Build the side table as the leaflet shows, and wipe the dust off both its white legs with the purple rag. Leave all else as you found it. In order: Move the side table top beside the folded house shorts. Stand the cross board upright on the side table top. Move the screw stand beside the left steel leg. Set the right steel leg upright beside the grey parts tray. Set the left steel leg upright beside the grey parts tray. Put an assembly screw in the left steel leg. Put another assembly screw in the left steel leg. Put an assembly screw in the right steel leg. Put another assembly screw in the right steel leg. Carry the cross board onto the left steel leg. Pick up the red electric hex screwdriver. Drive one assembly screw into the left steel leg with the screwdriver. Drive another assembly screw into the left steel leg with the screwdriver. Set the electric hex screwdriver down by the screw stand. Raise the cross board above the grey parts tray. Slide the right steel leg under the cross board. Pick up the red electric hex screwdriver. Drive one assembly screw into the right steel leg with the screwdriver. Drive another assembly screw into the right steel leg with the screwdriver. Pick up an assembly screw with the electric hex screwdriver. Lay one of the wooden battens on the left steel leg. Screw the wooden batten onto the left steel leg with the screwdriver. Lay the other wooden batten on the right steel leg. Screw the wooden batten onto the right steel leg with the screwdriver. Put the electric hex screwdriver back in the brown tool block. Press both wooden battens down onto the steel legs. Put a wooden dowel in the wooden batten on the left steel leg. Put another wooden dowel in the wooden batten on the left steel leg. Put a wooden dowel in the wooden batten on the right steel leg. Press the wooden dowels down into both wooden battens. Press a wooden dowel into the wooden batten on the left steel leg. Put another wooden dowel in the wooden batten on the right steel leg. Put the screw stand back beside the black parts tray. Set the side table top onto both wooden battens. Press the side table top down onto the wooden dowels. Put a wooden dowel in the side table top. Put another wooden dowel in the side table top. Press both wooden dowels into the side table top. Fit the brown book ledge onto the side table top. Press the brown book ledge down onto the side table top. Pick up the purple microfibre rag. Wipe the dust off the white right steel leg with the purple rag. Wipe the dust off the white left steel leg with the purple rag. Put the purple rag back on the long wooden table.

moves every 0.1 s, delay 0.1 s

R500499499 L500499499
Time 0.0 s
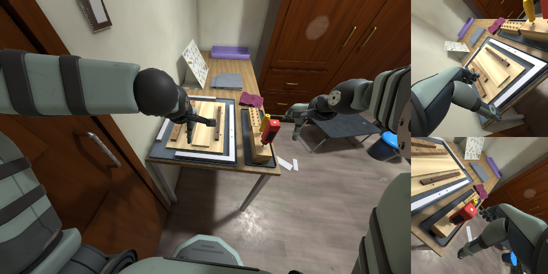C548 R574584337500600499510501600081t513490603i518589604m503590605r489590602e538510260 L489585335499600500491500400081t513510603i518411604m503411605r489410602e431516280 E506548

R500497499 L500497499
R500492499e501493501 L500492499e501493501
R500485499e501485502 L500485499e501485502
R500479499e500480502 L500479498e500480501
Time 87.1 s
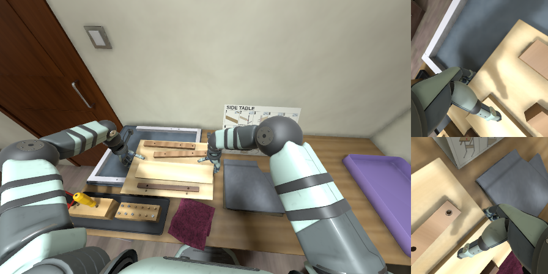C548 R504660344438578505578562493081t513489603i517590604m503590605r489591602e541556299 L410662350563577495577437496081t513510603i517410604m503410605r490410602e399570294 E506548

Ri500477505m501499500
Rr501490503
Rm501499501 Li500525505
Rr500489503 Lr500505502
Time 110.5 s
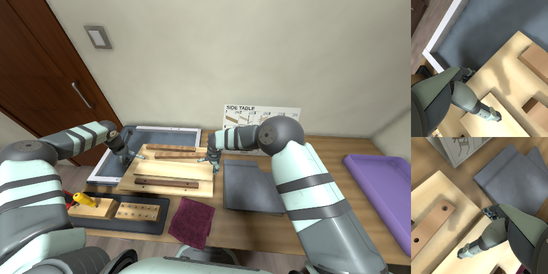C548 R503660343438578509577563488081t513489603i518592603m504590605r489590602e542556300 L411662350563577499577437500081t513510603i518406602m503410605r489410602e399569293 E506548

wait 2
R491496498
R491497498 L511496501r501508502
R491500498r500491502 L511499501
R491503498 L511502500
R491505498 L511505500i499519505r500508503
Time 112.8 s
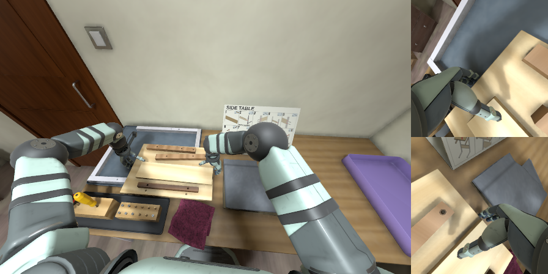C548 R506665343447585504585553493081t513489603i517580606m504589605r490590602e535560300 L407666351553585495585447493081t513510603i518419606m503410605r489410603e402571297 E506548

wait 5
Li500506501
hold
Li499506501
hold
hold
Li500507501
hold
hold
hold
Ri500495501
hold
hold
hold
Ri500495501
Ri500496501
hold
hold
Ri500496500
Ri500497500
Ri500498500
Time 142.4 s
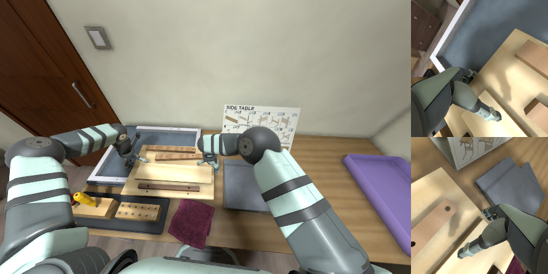C548 R503665345451587504587550494081t513490603i518591603m503593605r490592602e532563299 L411666349549587497587451495081t513510603i518407603m503406604r489408602e402569296 E506548

R486491498r501486503 L517491500i500522505r500515503
R488490496m500478502 L520488500i500522505m500524501
R494490495i499480505 L525488500i500523505
R500492495m500477502r500485503 L531491500i500524505m500525501
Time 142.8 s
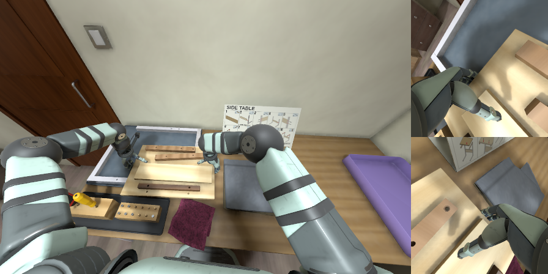C548 R505663344450587504586550494081t513490603i518591603m504593605r490591602e535560299 L412664348549587497587450496081t513510603i518408603m503407605r489409602e401568295 E506548

R505495496i499479504 L536493500r501515503
R507496497m499477501 L539494499i500524505m500526501
R507495496i499479504m499476501 L540494499i500525505
R508495495 L540494498e511503509
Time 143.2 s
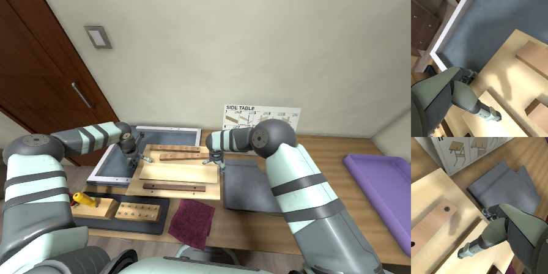C548 R513662343450587504586550494081t513490603i518591604m503592605r490591602e541557300 L421663347549587497587451495081t513510603i518409604m503408605r489410602e404567297 E506548

R510495495r500485503 L543494498m500526500
R513495495i499478505m500475501 L547495497i499525505
R517496494 L551494497
R521497493 L554495496
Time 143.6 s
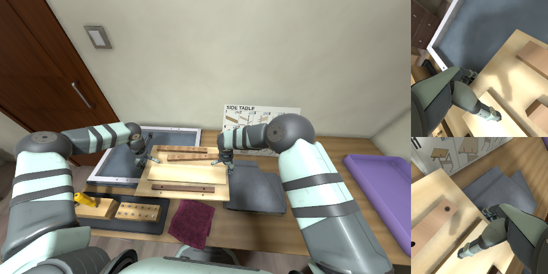C548 R525662342450587504587550494081t513490603i518591604m503592605r489591602e550554300 L432663346549587497587451495081t513510603i518411604m503410605r490411603e408567300 E506548

R522496493i499477505m500474500 L556495496m500525500
R521496494 L557495496r500511501
R521496494r501485502 L556495496
R521496494501500505500i500478504m501474500 L556495495i500522504
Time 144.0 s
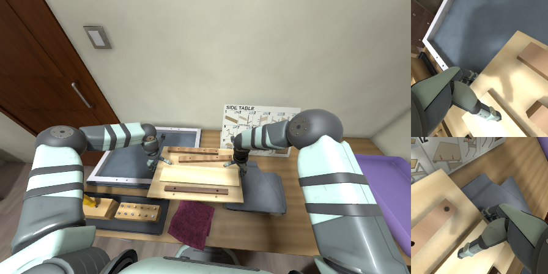C548 R541662339450587504586550494081t513490603i517589604m503590605r489589602e561551299 L448663344549587497587451495081t513510603i518412605m503411605r489412603e416568305 E506548

R521496495i500478504m501475500 L557494495m500523500r501509502
R521497495r501487502 L557495495500502495500e529505512
R521497495r501488502 L557495495i500521504r501508502
R521496495 L557495495i500520504m501522500r500507502
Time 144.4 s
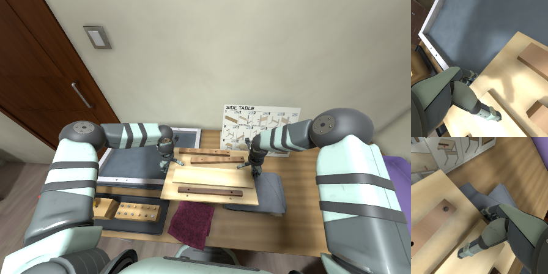C548 R556662337450587505586550493081t513490603i518589604m503590605r489589602e569549297 L462663343549587497587451495081t513510603i518413605m503412605r490413603e423568309 E506548

R521496495501499504500 L557495494
R520497495 L555495493m500521500r500507501
R518497496r501489502 L552495494i499519503r500506501
R516496497 L550495494
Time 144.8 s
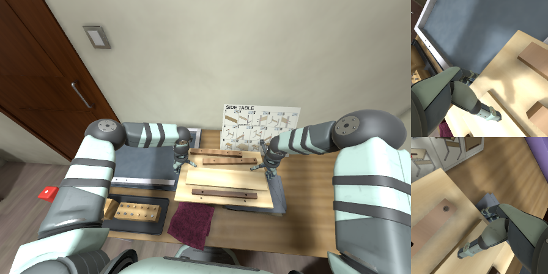C548 R574662334450587505586550493081t513490603i518589604m504590605r490589602e580548293 L480663341549587496587451495081t513510603i518413605m504412605r490412603e439570313 E506548

R513496498 L547496494r500505501
R511497498i499479504r500490503 L544496494m500520500
R510497498 L543496494i499518503r500504501
R510497498 L543495494i499518503
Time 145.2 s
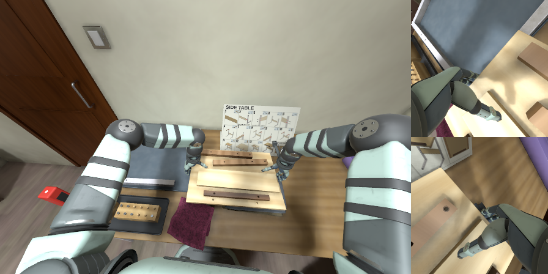C548 R586663332450586505586550493081t513490603i518589604m504590605r490589603e586549291 L493664340549587497587451495081t513510603i518413605m503412605r490412603e449571314 E506548

R510497499 L543495494i499517503r500504501
R510497498m500475501r501490502 L542496494r500503501
R508498499500499504500 L540497494i500516503m500519500
R504499500 L537498494i500515502
